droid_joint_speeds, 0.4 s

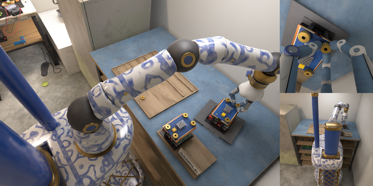R joints 12 61 -30 50 27 75 46, 631 -250 961, 0 1 -100, 16 -99 -1, 16, tips 0 -18 146, 15 7 146, -11 7 145. Torso joints 567. Base. Camera 16 -317 1597, 38 48 -79, 79 -61 2

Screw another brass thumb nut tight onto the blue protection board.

[-0.14, 0.04, -0.32, 0.06, 0.28, 0.04, 2.03, 0.99, 0.000, 0.000, 0.000, 0.000, 0.000, 0.000, -0.003, 0.000, 0.000, 0.000, 0.000, 0.000, 0.000]
